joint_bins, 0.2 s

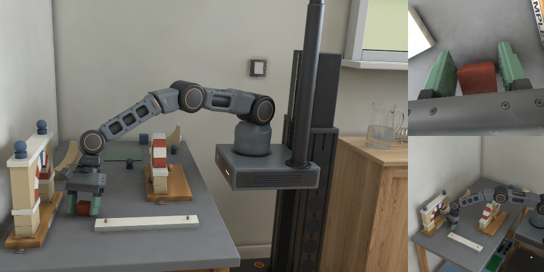R joints -26 72 44 22 50 -61, 644 341 23, 10 37 -92, 96 -27 0, 54. Torso joints 466. Base. Camera 504 1375 510, -18 -95 -25, -98 17 5

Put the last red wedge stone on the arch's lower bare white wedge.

128 128 129 127 127 128 37 128 128 128 128
